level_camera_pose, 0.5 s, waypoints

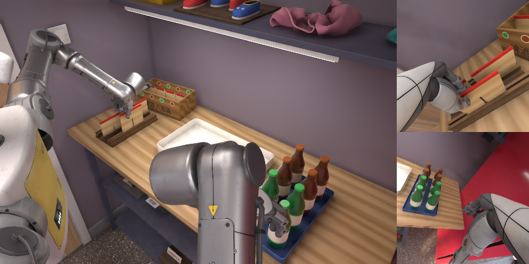R 72 478 326, 0 100 0, 94 0 35, 104, tips 9 -10 133, 25 112 135, 7 113 135, -11 113 131. L -352 730 1124, -3 100 2, 77 3 -63, 0, tips 17 -42 134, 26 -57 135, 7 -57 135, -11 -45 64. Base. Camera 1694, -1 60 80, 100 2 0
R518620331500600500594500535104t500500500i500500500m500500500r500500500 L412682531497600502577503437000t500500500i500500500m500500500r500500500 B500500500

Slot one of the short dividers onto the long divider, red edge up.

L421657532497600502578504438000t502479492i498510496m499510495r500498496
